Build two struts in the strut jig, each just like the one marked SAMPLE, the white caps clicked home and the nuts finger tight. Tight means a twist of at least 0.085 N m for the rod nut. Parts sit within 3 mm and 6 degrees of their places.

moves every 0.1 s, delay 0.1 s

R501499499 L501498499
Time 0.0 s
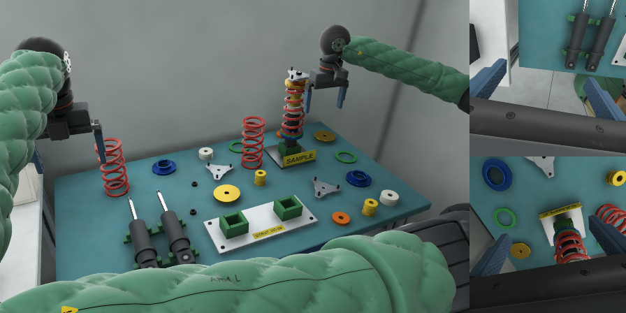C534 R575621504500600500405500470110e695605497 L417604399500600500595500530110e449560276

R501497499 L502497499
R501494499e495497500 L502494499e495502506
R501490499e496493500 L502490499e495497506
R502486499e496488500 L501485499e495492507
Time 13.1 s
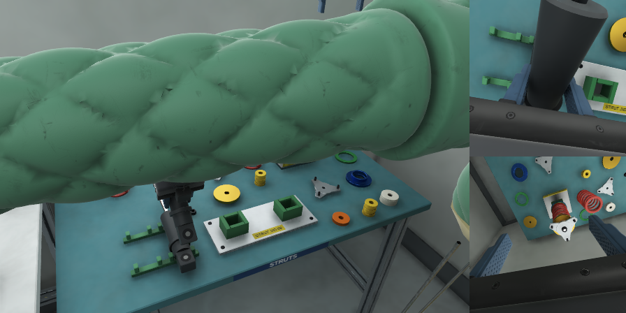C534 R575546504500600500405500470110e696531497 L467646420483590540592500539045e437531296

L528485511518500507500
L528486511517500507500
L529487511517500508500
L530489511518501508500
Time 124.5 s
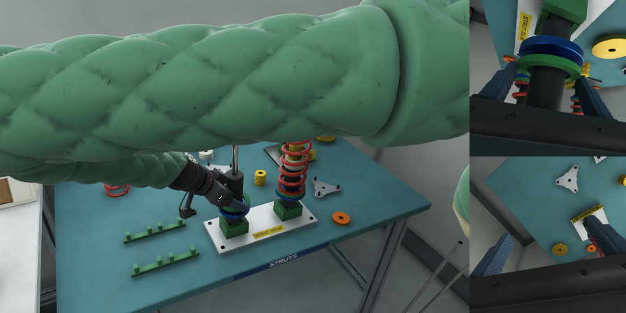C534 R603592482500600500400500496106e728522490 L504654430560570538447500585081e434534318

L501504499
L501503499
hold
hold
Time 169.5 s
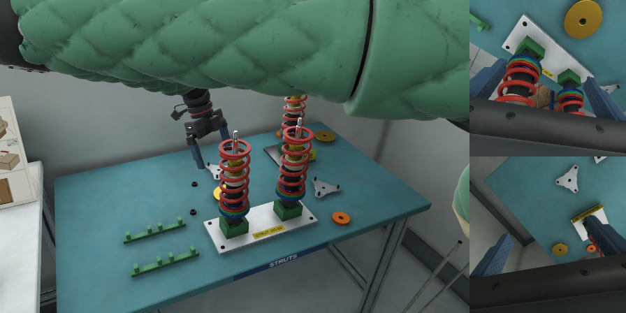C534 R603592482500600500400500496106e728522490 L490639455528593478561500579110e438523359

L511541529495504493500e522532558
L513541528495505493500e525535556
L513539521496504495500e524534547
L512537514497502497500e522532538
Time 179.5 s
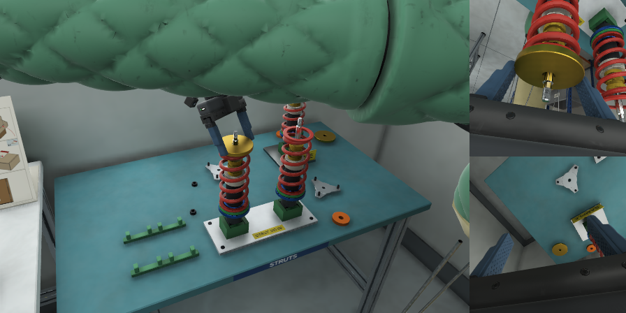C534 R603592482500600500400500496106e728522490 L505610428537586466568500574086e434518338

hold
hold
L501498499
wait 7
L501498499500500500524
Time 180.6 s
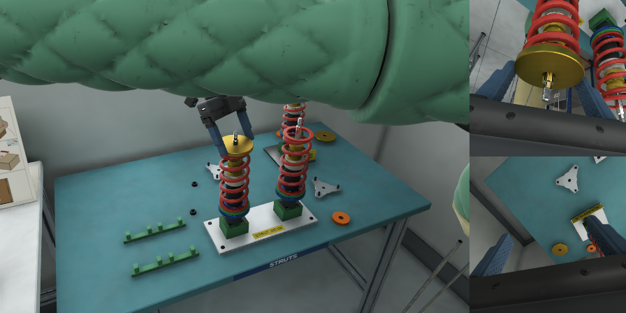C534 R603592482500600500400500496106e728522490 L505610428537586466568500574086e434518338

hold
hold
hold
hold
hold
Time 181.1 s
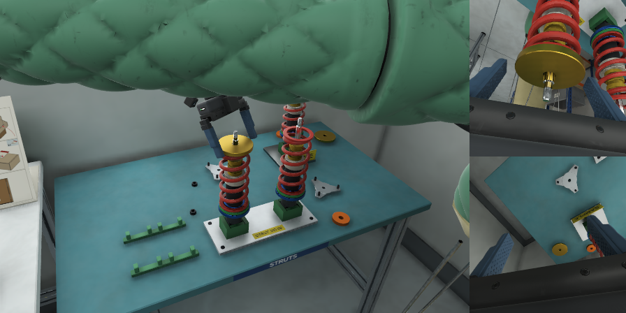C534 R603592482500600500400500496106e728522490 L505610428537586466568500574110e434518338

R502506508498503500504 L494496507
R502515519497507500500 L485493514
R502525530495512501500 L474488522
R503532538493515501500 L465484524
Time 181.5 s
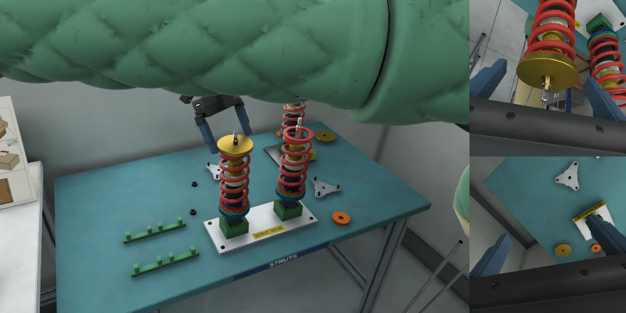C534 R603596488500600497400500502110e728524490 L500609432537586466568500574110e434518339

R503535541492515501500 L458482512e500495500
R502535540493515501500 L455483494e499495486
R502535540493516502500 L453484479
R502534541493516503500e489524501 L455485472
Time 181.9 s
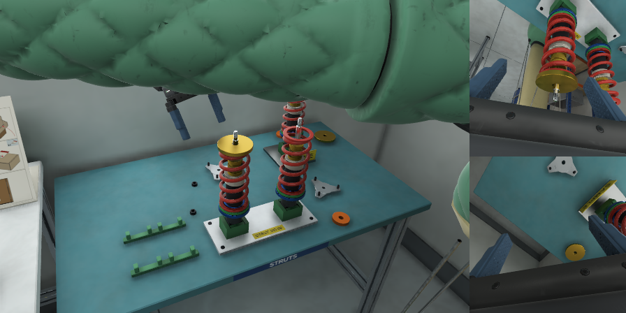C534 R603612505497599486403501524110e728533490 L482602435537586466568500574110e434516336

R502534542493516503500 L456486469
R501534542494515503500 L458486471
R502536542494515504500 L457488472
R501535543494516505500 L457487473
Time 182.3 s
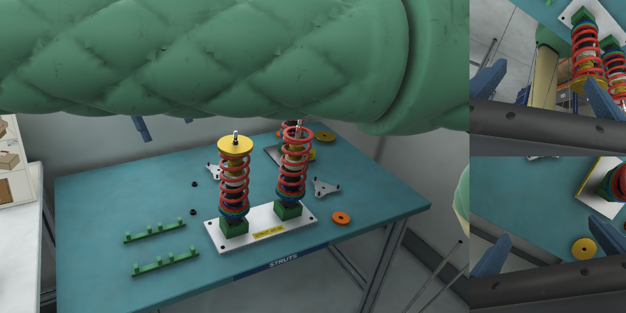C534 R604627523489597477411501546110e726543490 L463597423537586466568499574110e434519319

R501534544494516505500 L457487472
R500534543494516505500 L458487472
R500534543495516505500 L466489477
R500535543495516506500 L477491483
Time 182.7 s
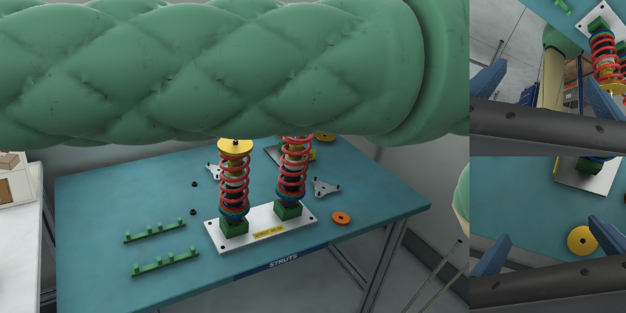C534 R604643543475592471426501567110e719557489 L443592411538586466568500574110e435522304

R500534544495516506500 L489494492
R499534542496516506500
R498535535497513505500e460526498
R497535525498510504500
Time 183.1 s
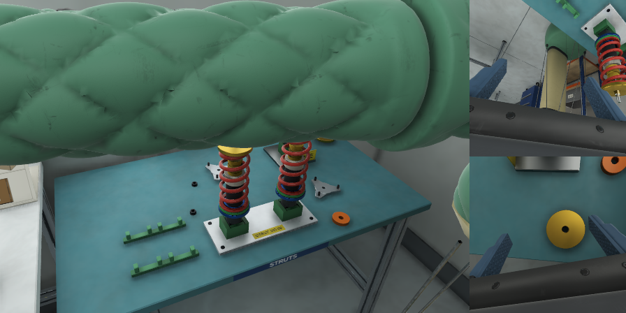C534 R604657559463588471440501580110e710566488 L440591409537586466568500574110e436522303

R495529513500506503500
R495523502
R498512498501501501500
hold
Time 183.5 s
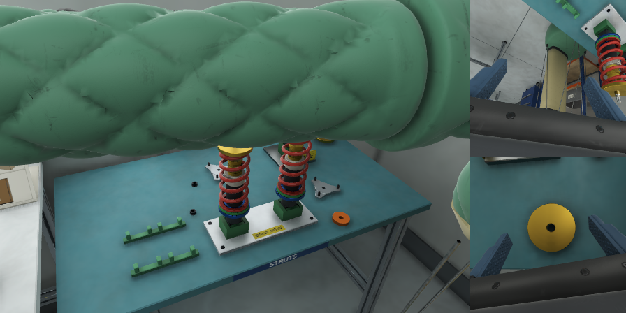C534 R602669564458587473446500584110e701573487 L440591409537586466568500574110e436523302

R501498500
hold
hold
L501499499
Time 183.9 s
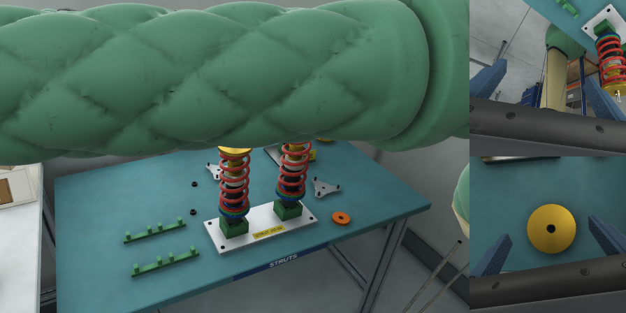C534 R602670564457586473447500585110e701574487 L440591409537586466568500574110e436522303

R500503499
R498512498
R496521496
R495525496
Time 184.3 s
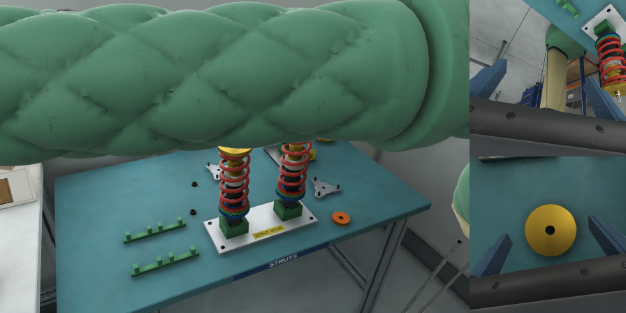C534 R601675564457586473447500585110e697577486 L440591409537586466568500574110e436523303

R495522496
R497514497
R500506498
R501501498
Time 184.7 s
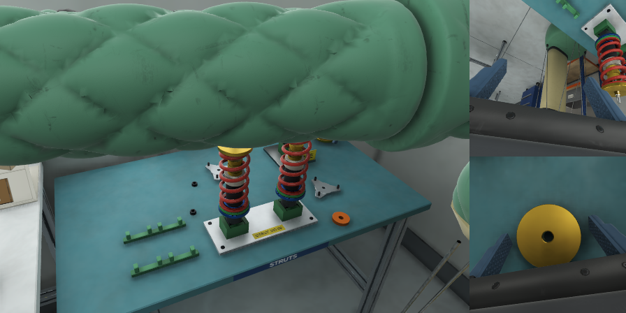C534 R599682563457586473447500585110e693581485 L440591409537586466568500574110e436522303

hold
hold
hold
R501498499500500500460
R501498499500500500460
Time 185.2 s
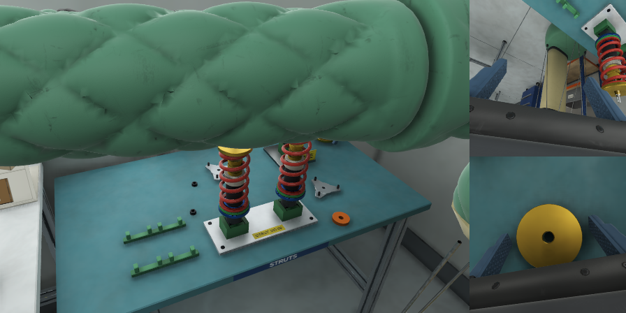C534 R599682563457586473447500585110e692581484 L440591409537586466568500574110e436522303

R501498499500500500460
R501498499500500500460
R501498499500500500490
R501498499500500500490
R502498499500500500490
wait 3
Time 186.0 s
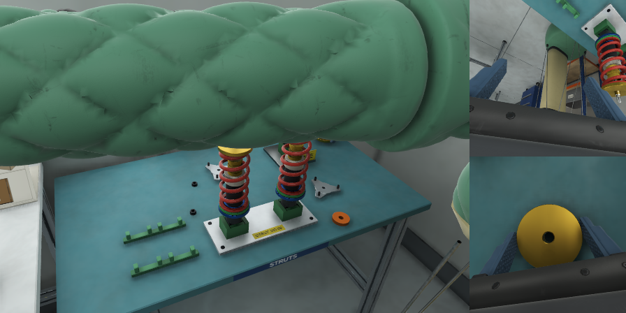C534 R599682563457586473447500585087e692581484 L440591409537586466568500574110e436522303

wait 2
R501486498
R500473495
R497459486
R494454474
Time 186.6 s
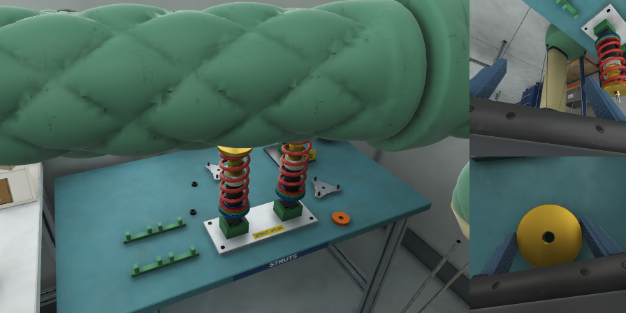C534 R598674560458587474447500585087e700576486 L440591409537586466568500574110e436523302

R492453464
R491458459
R489460456e519481503
R489461457
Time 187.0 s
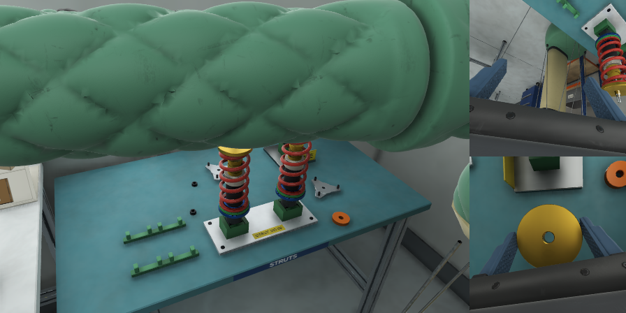C534 R595658547458587474447500585087e712569487 L440591409537586466568500574110e436523302

R488460457
R489461457
R489461457
R490461456
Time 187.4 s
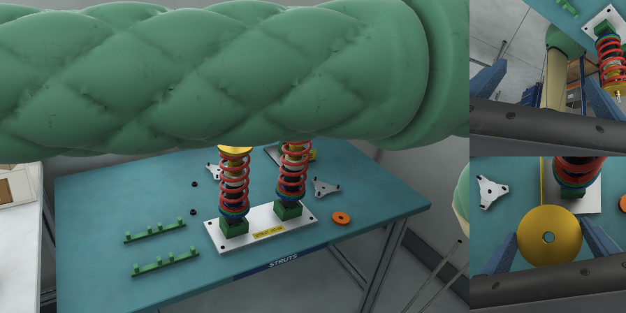C534 R590643529458587474447500585087e721561487 L440591409537586466568500574110e436522303

R490460456
R490461456
R489461457e500484504
R489461456e497483505
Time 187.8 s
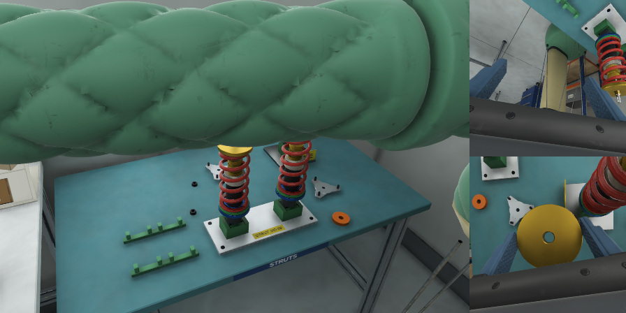C534 R584625509458587474447500585087e727552488 L440591409537586466568500574110e436522303

R489461457e495484505
R489460456e494484505
R488461456
R487463457
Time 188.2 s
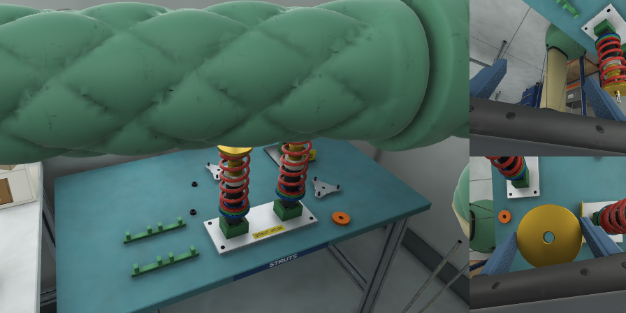C534 R580612494458587474447500585087e728546489 L440591409537586466568500574110e436522303

R483465456
R480466455
R477471455
R474474456e467489510
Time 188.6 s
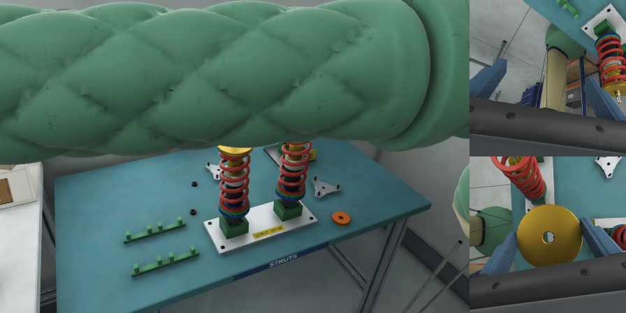C534 R572598475458587474447500585087e723540491 L440591409537586466568500574110e436522303

R470478458 Le499497509
R466481458
R462486459
R461492461500500501500
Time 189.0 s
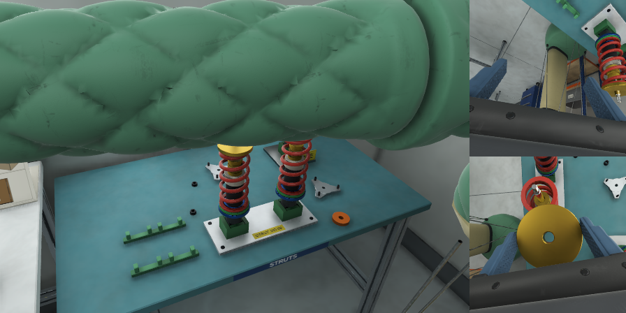C534 R556590456458587473447500585087e703534496 L440591409537586466568500574110e435522303

R463501468
R471510476
R484513486
R496511494
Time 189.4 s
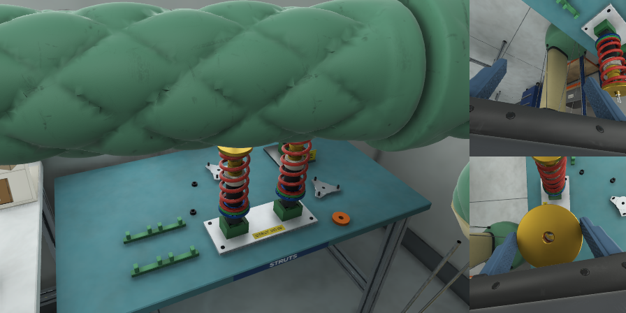C534 R543593446458586473447500585087e689536497 L440591409537586466568500574110e435522303

R503506500
R503501500
hold
hold
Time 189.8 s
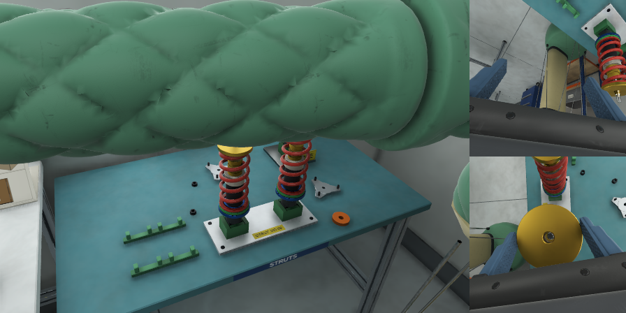C534 R543595446457586473447500585087e687539497 L440591409537586466568500574110e435522303

hold
hold
R502499499
R502501499
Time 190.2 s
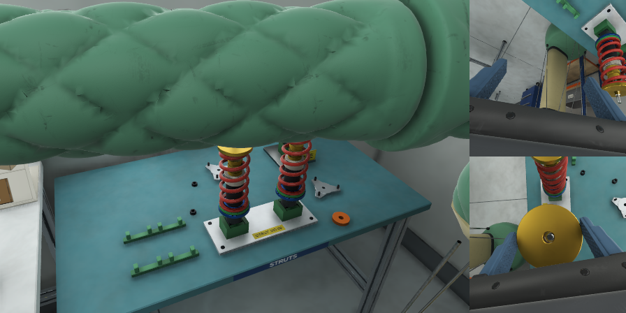C534 R542595446457586473447500585087e687539497 L440591409537586466568500574110e435522303

R502503499
R502504499e495502500
R501504499
R501503499
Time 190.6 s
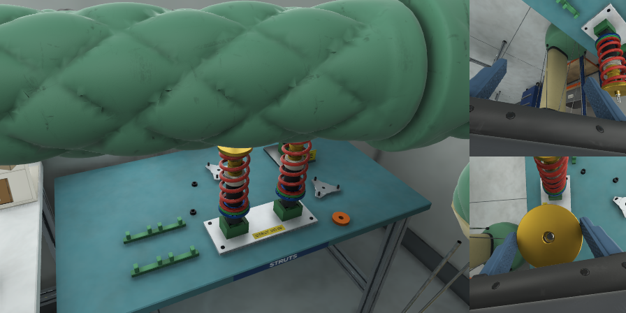C534 R543597446457586473447500585087e687539497 L440591409537586466568500574110e435522303

R501503499
R502504500
R502504500
R502504499
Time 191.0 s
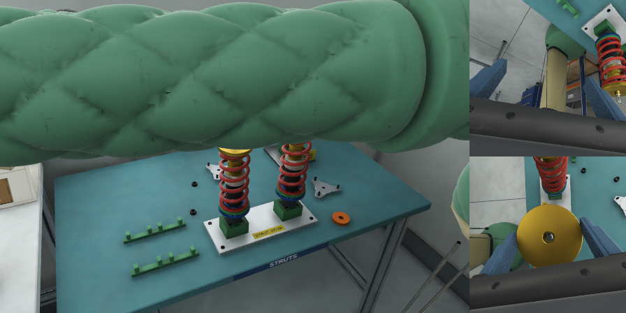C534 R543600446457586473447500585087e687540497 L440591409537586466568500574110e436522303

R501504499
R501504499
R502503499
R502503499
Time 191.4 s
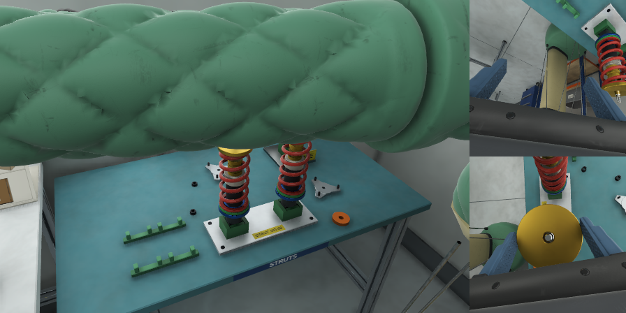C534 R543602446457586473447500585087e687542496 L440591409537586466568500574110e436522303

R502504499
R501504499
R501503499
R501503499
